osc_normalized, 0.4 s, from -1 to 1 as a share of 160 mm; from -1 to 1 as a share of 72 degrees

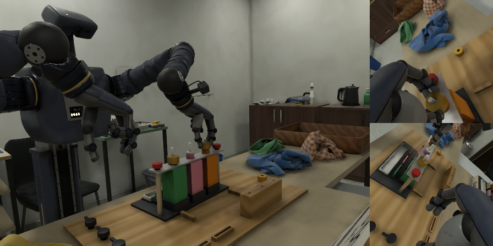R 568 -226 1028, 0 0 -100, 17 99 0, 50, tips 15 14 124, 23 79 126, 6 79 125, -10 41 66, -21 39 59. L 558 131 972, 5 2 -100, -11 -99 -2, 24, tips 16 -26 124, 24 -66 126, 7 -65 125, -10 -44 56, -22 -42 51. Base. Camera 1003 -551 1153, -60 79 -14, 80 60 -5

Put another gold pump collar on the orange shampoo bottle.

[0.000, 0.000, 0.000, 0.000, 0.000, 0.000, -0.05, 0.000, 0.000, 0.000, 0.000, 0.000, 0.000, 0.000, 0.000, 0.000, 0.000, 0.000, 0.000, 0.000, 0.000, 0.000, -0.002, -0.001, -0.039, 0.000, 0.000, 0.000, 0.82, 0.000, 0.000, 0.000, 0.000, 0.000, 0.000, 0.000, 0.000, 0.000, 0.000, 0.000, 0.000, 0.000, 0.000, 0.000, 0.000, 0.000, 0.000]
